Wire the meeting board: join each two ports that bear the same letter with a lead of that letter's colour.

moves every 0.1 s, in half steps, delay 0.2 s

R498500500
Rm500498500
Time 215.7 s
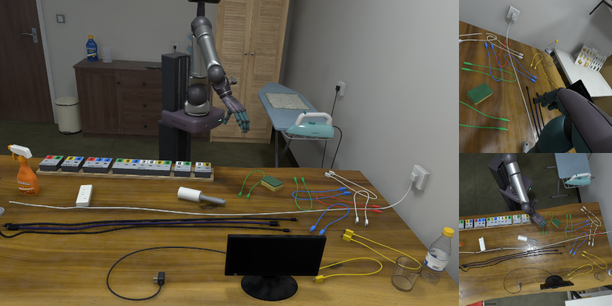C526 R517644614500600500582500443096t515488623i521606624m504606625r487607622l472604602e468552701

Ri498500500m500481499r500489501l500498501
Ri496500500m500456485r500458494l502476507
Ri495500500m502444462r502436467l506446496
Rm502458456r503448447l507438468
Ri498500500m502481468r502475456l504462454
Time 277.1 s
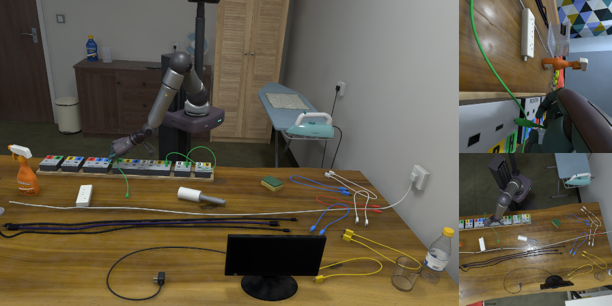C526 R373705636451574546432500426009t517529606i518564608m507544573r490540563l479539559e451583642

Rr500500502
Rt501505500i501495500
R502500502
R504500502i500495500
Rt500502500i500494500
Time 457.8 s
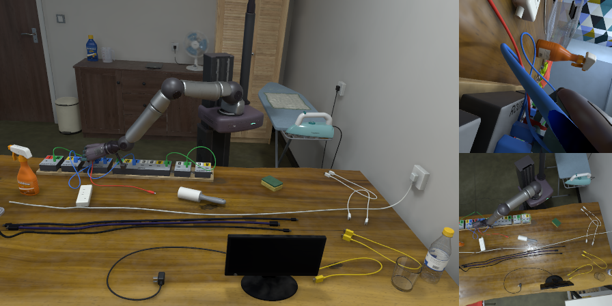C526 R338707635434545560433498426000t516536606i518556609m507545563r490543556l478542551e444612632

R510514497500500500500
R510514499
hold
hold
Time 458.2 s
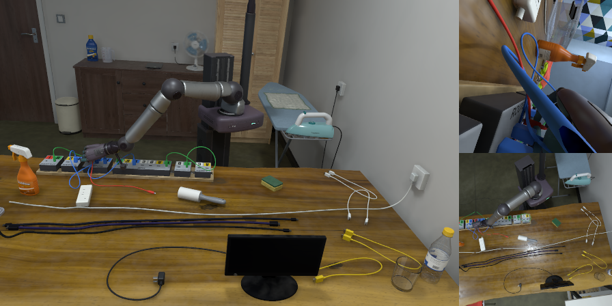C526 R338708635434545559433498426000t515536606i519556609m507545563r490543556l478542551e444613632

hold
hold
hold
hold
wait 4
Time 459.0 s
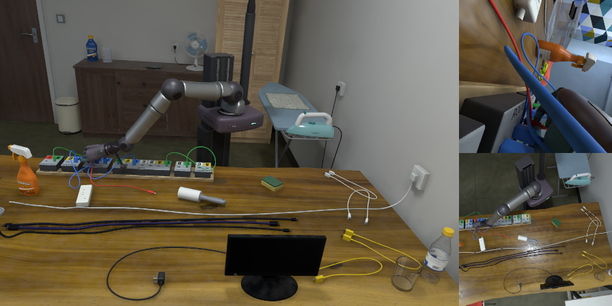C526 R338708635434545559433498426000t515536606i519556609m507545563r490543556l478542551e444613632

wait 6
R512512499
R514514499
R514516499
R512518501t506523485
R512522501
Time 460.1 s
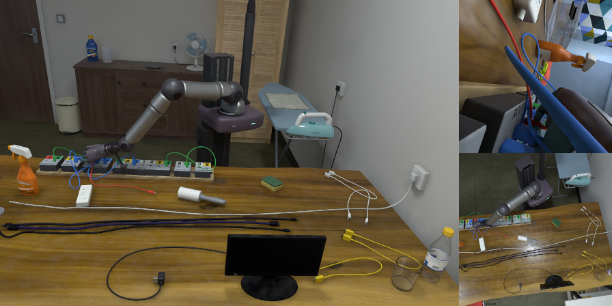C526 R338708634433545559432497426000t515537606i518556609m507545563r490543556l478542551e444613632

R510524501
R510526501
R510526503
hold
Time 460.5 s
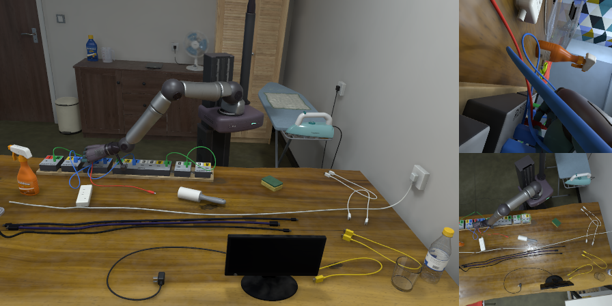C526 R338709634433545559433497426000t514537606i518556609m507545563r490543556l478542551e444614632

hold
hold
hold
hold
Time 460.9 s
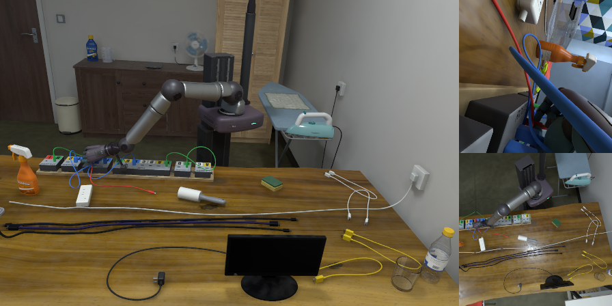C526 R338709634433545559433497426000t513537606i518556609m507545563r490543556l478542551e444614632

hold
hold
R506508504i506476482
R502498502t507518489i505481486m500500501r500500501l500500501
R502496502t505506496i501494494m500499506r500499502l500499503
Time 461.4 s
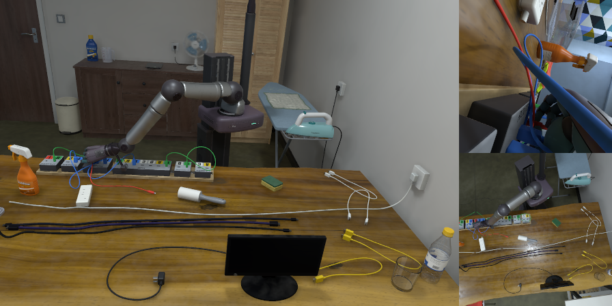C526 R338710634433545559432497426000t513537606i518556609m507545563r490543556l478542551e444614632

R502496502500500500500t504495501i500505498m500499510r500498505l501497506
R500494504491500490500t503493501i499508499r500498508l501498504
R498490504483500481500t503492501i499508500
R494488506477500473500t502494500m500500502r500499505l500500502
